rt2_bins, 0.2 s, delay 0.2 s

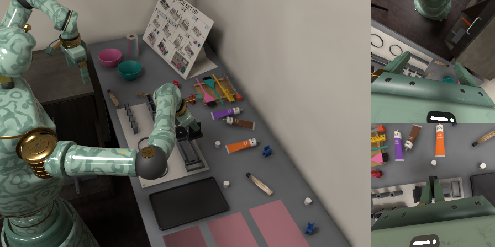R 605 -280 137, 49 -12 -86, -24 -97 0, 7. L 341 76 288, 0 0 -100, 0 100 0, 110. Base. Camera -38 -1074 1160, 43 57 -70, 80 -60 0

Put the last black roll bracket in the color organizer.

0 117 113 110 127 129 125 254 128 128 128 128 128 128 0 128 128 128
